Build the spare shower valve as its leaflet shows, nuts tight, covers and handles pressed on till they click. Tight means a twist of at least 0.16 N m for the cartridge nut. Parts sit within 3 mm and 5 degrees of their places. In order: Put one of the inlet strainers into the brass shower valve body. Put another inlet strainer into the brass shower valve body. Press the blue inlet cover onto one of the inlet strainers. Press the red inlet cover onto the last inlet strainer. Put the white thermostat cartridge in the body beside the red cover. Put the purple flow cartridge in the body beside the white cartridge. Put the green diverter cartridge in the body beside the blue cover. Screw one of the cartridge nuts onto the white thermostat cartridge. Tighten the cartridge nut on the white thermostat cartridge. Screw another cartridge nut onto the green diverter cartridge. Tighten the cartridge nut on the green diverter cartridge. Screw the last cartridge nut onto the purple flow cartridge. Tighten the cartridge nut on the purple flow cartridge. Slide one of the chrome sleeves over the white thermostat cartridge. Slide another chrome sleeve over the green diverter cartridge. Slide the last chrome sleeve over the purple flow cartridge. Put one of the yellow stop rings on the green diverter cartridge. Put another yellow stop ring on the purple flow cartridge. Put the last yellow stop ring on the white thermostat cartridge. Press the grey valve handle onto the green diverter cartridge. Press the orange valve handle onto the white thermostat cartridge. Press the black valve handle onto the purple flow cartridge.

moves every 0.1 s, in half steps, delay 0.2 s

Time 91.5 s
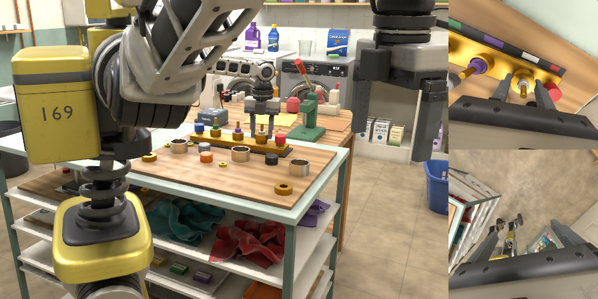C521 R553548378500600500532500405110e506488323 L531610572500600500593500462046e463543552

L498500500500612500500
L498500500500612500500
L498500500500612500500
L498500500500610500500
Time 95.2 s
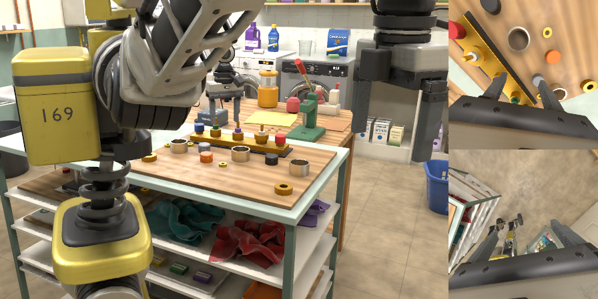C521 R553548378500600500532500405110e506488323 L498595565501600500407501462066e426532555

L394524475500412500500
L396526475500414500500e414474452
L398526475498416500500
L400528477498420500500
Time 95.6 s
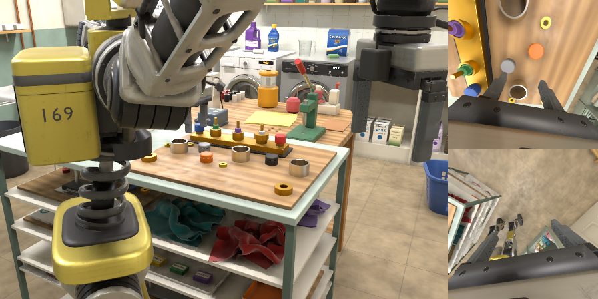C521 R553548378500600500532500405110e506488323 L475600560501600501449501414066e406526548

L402532477498426502500
L414532478498436502500e450482450
L428532484500448500500
L450530488500464500500
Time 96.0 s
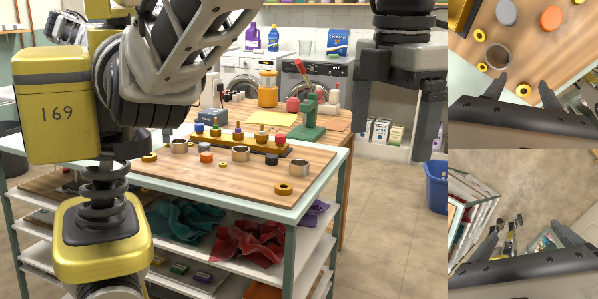C521 R552548378500600500532500405110e506488323 L454606555500600500506500400066e391520537

L468526492500476500500
L484518496500486500500
hold
hold
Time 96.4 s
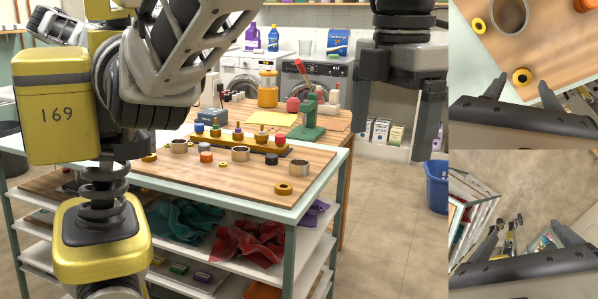C521 R552548378500600500532500405110e506488323 L442612552500600500535500406066e385518531

hold
L500514500
L500530500
L500534500
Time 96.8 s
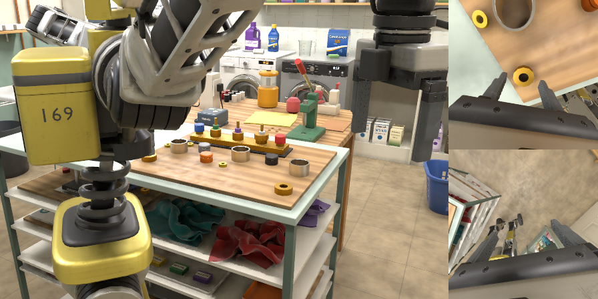C521 R553548378500600500532500405110e506488323 L441613552501600500538500407066e385518530

L500528500
L500516500
hold
hold
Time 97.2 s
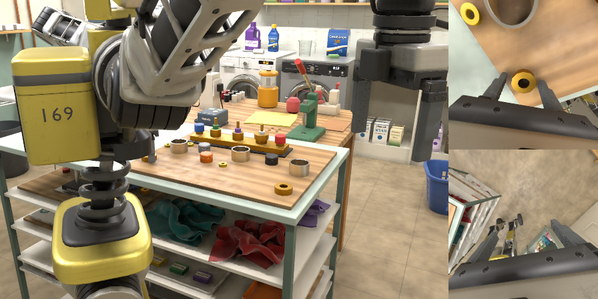C521 R553548378500600500532500405110e506488323 L441620552500600500537500407066e388519534

hold
L500500500500500500460
L500500500500500500460
L500500500500500500460
L500500500500500500490
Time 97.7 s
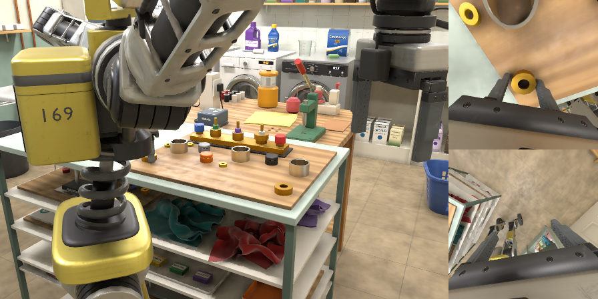C521 R553548378500600500532500405110e506488323 L441620552500600500537500407046e388520534

L502488502500492500490
L506470504500478500490
L520452514500456500500e490506490
L540440530500430500500e498514502
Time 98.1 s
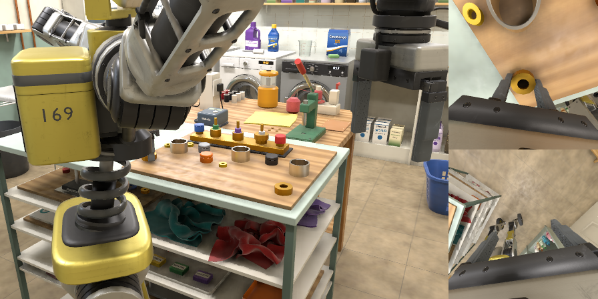C521 R553548378500600500532500405110e506488323 L441619552500600500539500408046e388519534

L554438544498412500500e516518520
L562446548498402500500e530520534
L566456550500400502500e540520542
L566462550500398502500e552518546
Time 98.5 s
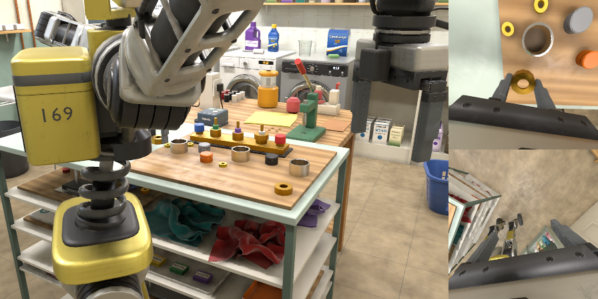C521 R552548378500600500532500405110e506488323 L450606559500600500582499443046e388521534

L566468552500398500500e552514542
L566472552502398500500e554516540
L566474552502398500500e560516538
L570476554502400500500e566516538
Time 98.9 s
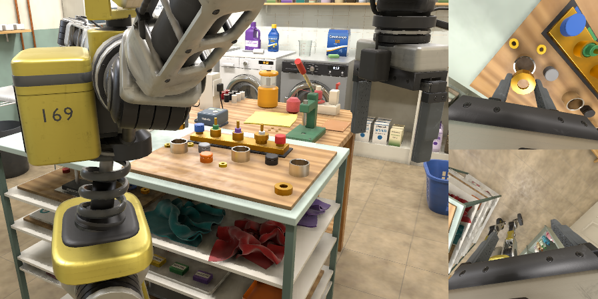C521 R553548378500600500532500405110e506488323 L465598570500600499599500515046e398525543

L570480554500400500500
L572482556502400500500
L568490552502410500500
L562496548502424500500
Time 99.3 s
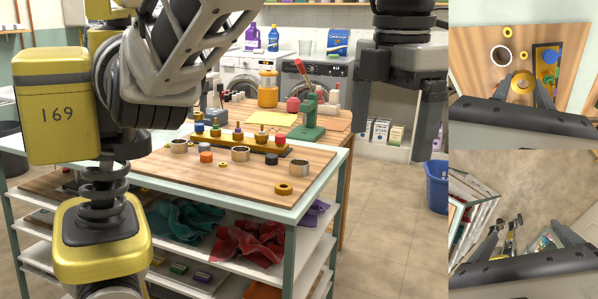C521 R553548378500600500532500405110e506488323 L480594581500600499562501578046e412529551

L548504538502442500500
L532514526502458500500
L516514514500476498500
L506506506500490498500
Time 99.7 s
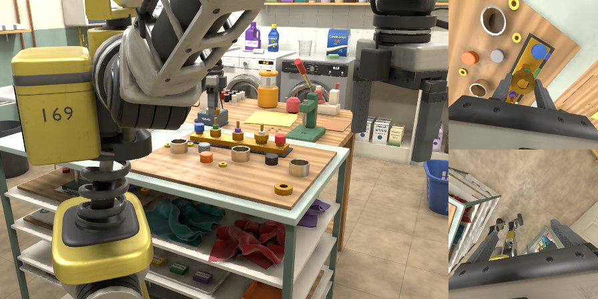C521 R553548378500600500532500405110e506488323 L492594590499600500516500599046e428532556

hold
hold
L498520500
L498540500
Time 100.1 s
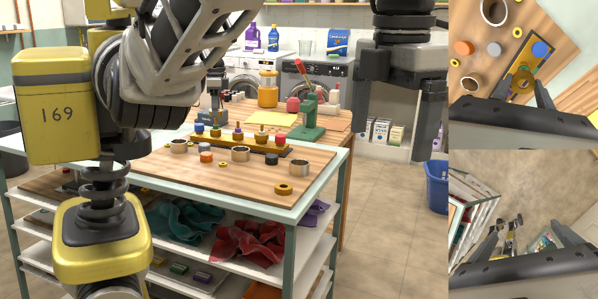C521 R552548378500600500532500405110e506488323 L493595591500600500508500600046e431532556

L498550500
L500546500
L500536500
L500524500
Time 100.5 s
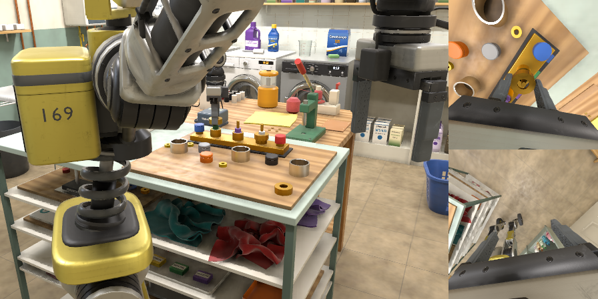C521 R553548378500600500532500405110e506488323 L493603591500600500508500600046e431533556

L500518500
L500516500
L498510500
hold
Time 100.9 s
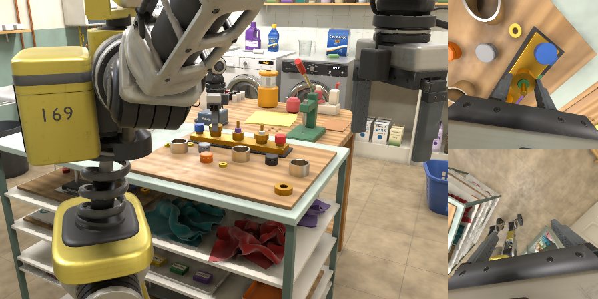C521 R553548378500600500532500405110e506488323 L493609591500600500508500600046e433535556

hold
L500506500500544500500
L500506500500586500500
L500506500500604500500
L500506498500606500500
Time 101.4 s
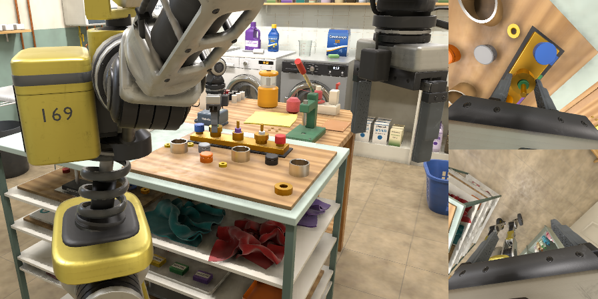C521 R552548378500600500532500405110e506488323 L493609591500600500520500598046e433535556

L500506498500608500500e498496500
L500506498500608500500
L500506498500608500500
L500506498500608500500
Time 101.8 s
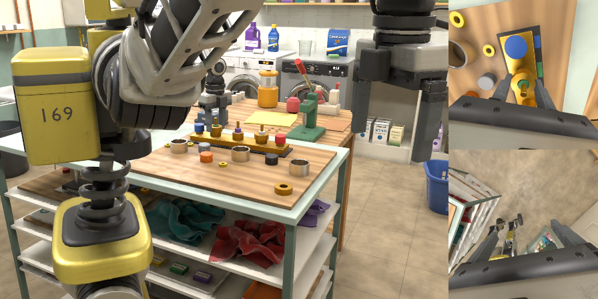C521 R552548378500600500532500405110e506488323 L493609591500600500582500557046e433535556

L500506498500608500500
L500506498500606500500
L498506498500606500500
L498506498500608500500
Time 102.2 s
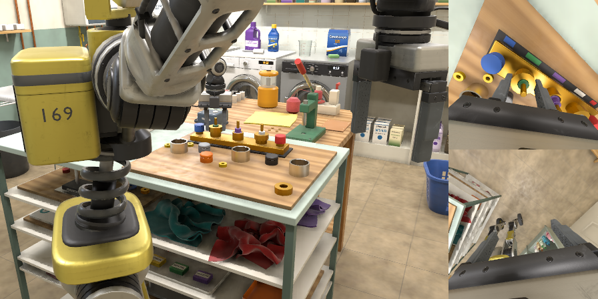C521 R552548378500600500532500405110e506488323 L493609591500600500599500483046e433535556

L498506498500608500500e500494502
L498506498500608500500
L498506498500608500500
L498506498500606500500
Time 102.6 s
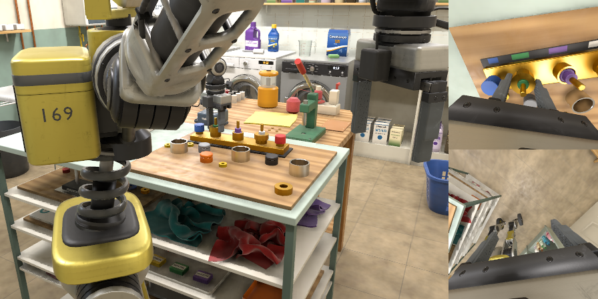C521 R552548378500600500532500405110e506488323 L493609591500600500558500419046e433535556

L498506498500606500500
L498506500500608500500
L498506500500608500500
L498506500500608500500
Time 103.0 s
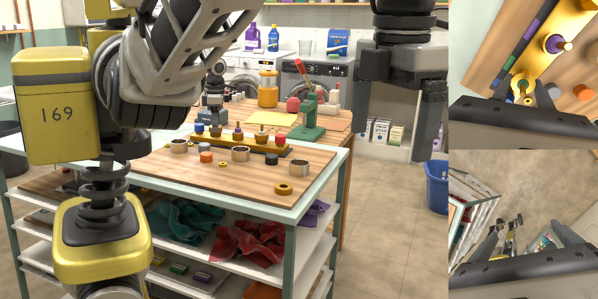C521 R552548378500600500532500405110e506488323 L493609591500600500485500401046e433535556

L498506500500606500500
L498506500500606500500
L498506500500608500500
L498506500500608500500
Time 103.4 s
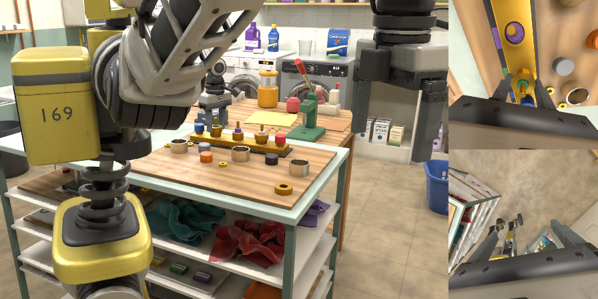C521 R552548377500600500532500405110e506488323 L493609591500600500420500441046e433535556

L498506500500606500500e502496502
L498506500500606500500
L500506500500608500500
L500506500500600500500
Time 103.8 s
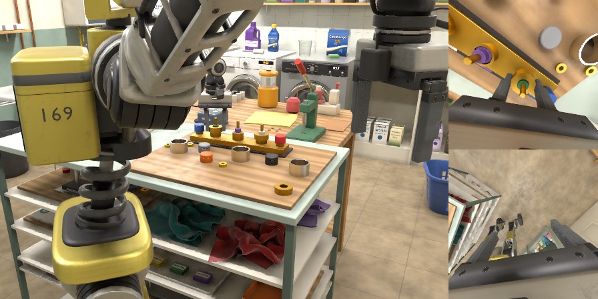C521 R552548378500600500532500405110e506488323 L493609591500600500401500514046e433535556

L500506500500564500500
L500506500500526500500
hold
hold
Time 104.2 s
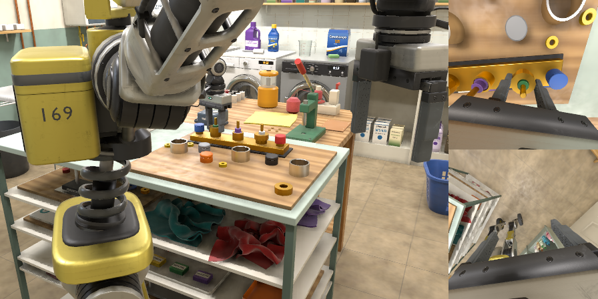C521 R552548378500600500532500405110e506488323 L493609591500600500430500571046e433535556

L500500500
hold
hold
hold
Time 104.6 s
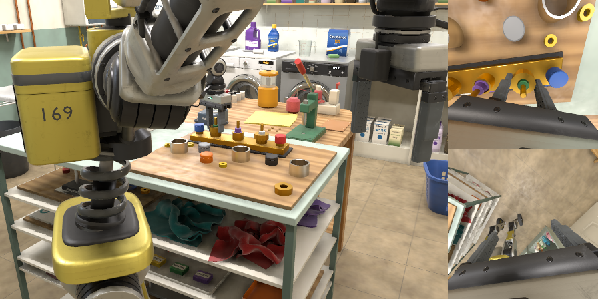C521 R552548378500600500532500405110e506488323 L493609591500600500432500573046e433535556

L500502500500500500514
L500502500500500500513
L500500500500496500500
L500500500500464500500
L500504500500424500500
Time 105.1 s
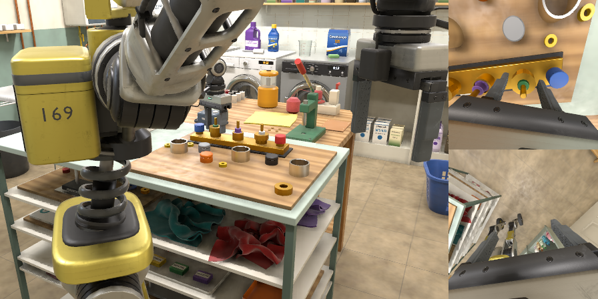C521 R553548378500600500532500405110e506488323 L493610591500600500432500573059e433535556

L500504500500400500500
L500500500500394500500
L500500500500394500500
L500500500500394500500
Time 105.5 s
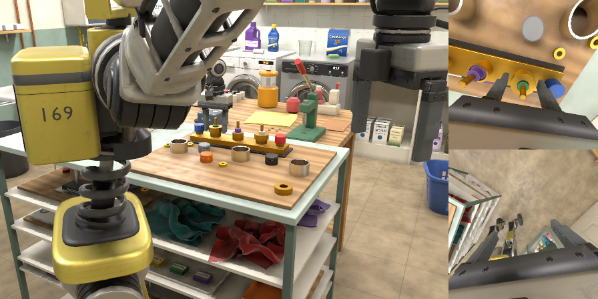C521 R553548378500600500532500405110e506488323 L493610591500600500406500534059e433535556

L500500500500394500500
L500500500500394500500
L500500500500394500500
L500500500500394500500
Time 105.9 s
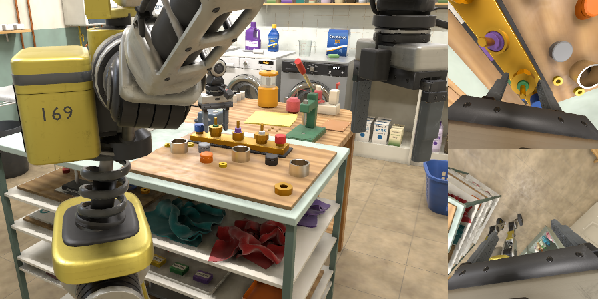C521 R553548378500600500532500405110e506488323 L493610591500600500409500458059e433536556

L500500500498394500500e504496502
L500500500498394500500
L500498500500392500500
L500500500500392502500
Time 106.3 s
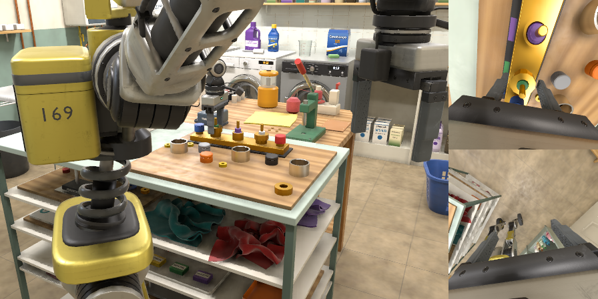C521 R553548378500600500532500405110e506488323 L493610591500600500465500406059e433536556

L500500500500394500500
L500500500500394500500
L498498500500394500500
L500500500500394500500
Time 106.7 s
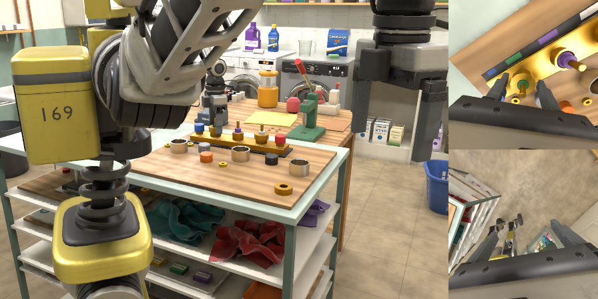C521 R553548378500600500532500405110e506488323 L493610591500600500542500409059e433536556

L500500500500394500500
L500500500500394500500
L500498500500394500500e502494502
L500500500500394500500
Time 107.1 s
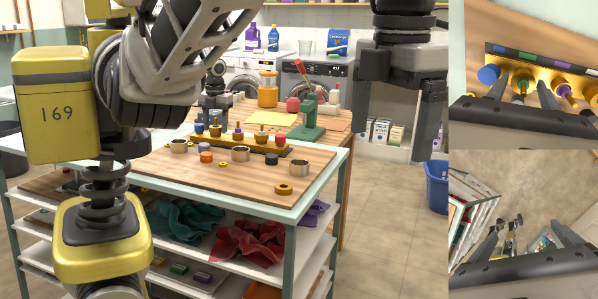C521 R553548378500600500532500405110e506488323 L493610591500600500594500465059e433536556

L500498500500392500500
L500500500500396500500
L500500500500428500500
hold
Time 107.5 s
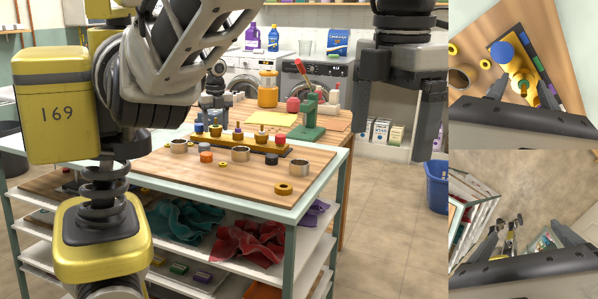C521 R553548378500600500532500405110e506488323 L493609591500600500591500542059e433535556

hold
L500500500500500498500
hold
L500500500500500500500
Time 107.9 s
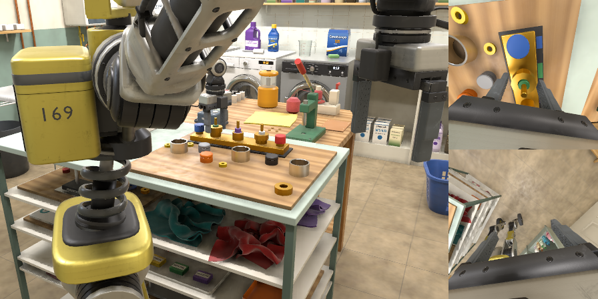C521 R553548378500600500532500405110e506488323 L493609591500600500573500568059e433535556

L500500500500500500460
L500500500500500500460
L500500500500500500490
L500500500500500500490
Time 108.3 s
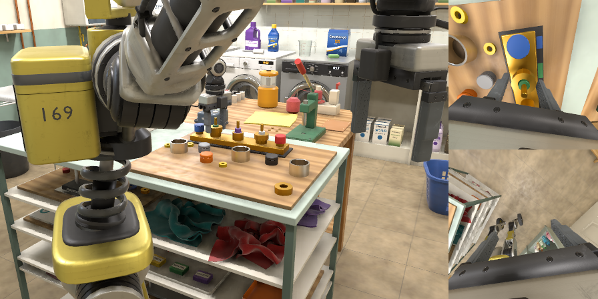C521 R553548378500600500532500405110e506488323 L493609591500600500573500569046e433535556

L500500500500504500490
L500500500500536500500
L500500500500578500500
L500500500500602500500
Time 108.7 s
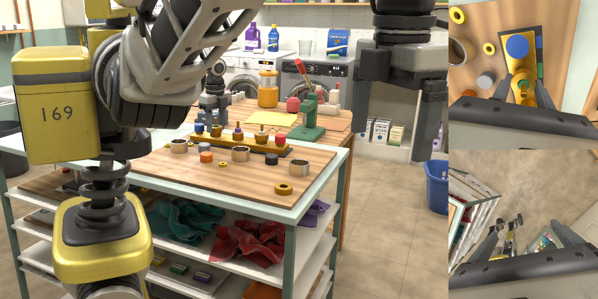C521 R553548378500600500532500405110e506488323 L493609591500600500573500568046e433535556

L500500500500606500500
L500500500500606500500
L500500500500608500500
L500500500500608500500e498492500
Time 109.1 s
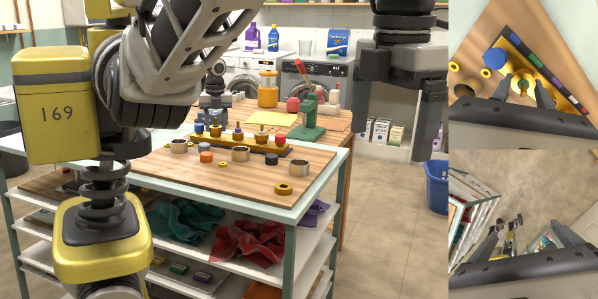C521 R553548378500600500532500405110e506488323 L493610591500600500600500499046e433536556

L500500500500608500500
L500500500500608500500
L500500500500606500500
L500500500500606500500
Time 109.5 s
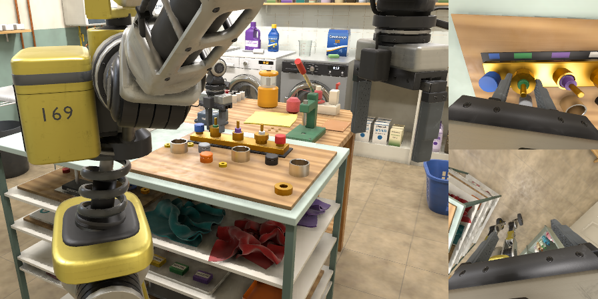C521 R553548378500600500532500405110e506488323 L493610591500600500569500428046e433535556

L500500500500608500500
L500500500500608500500
L500500500500608500500
L500500500500608500500
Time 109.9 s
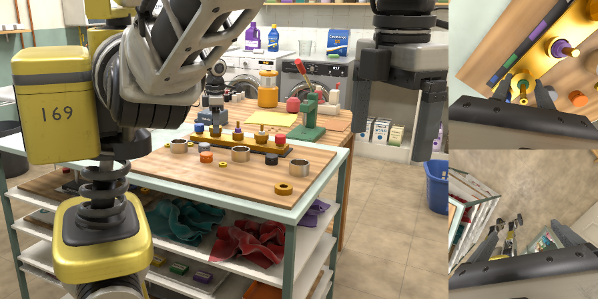C521 R553548378500600500532500405110e506488323 L493610591500600500498500400046e433535556

L500500498500608500500
L500500498500606500500
L500500498500606500500
L500500498500608500500e502496502
